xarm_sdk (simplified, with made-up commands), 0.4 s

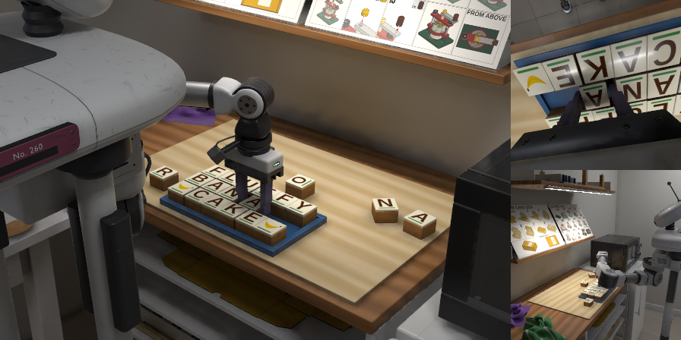R 586 -17 892, 0 0 -100, 3 100 0, 48. Base. Camera -408 -843 1624, 69 57 -45, 64 -77 0
arm.set_servo_cartesian([585.8, -16.7, 892.1, 180.0, 0.2, 178.2])
arm.set_gripper_position(374)
base.move(0.0, 0.0, 0.0)

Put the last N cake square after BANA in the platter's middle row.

arm.set_servo_cartesian([587.5, -19.5, 923.3, 180.0, 0.3, 178.7])
base.move(-0.1, 0.0, 0.0)
